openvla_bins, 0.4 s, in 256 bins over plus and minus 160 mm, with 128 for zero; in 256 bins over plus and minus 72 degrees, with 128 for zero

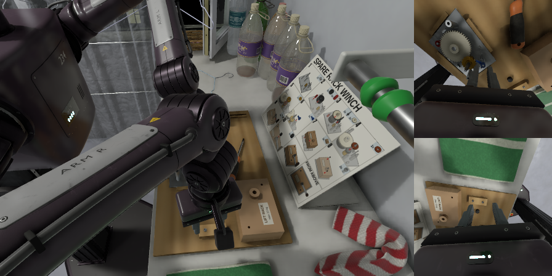R 3 181 482, 0 69 72, -95 23 -22, 43. L -33 72 669, 0 69 72, 78 45 -44, 19. Base. Camera 626, 0 -69 -72

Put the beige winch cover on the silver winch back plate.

193 110 175 128 139 139 255 125 69 126 128 127 127 43 128 128 128
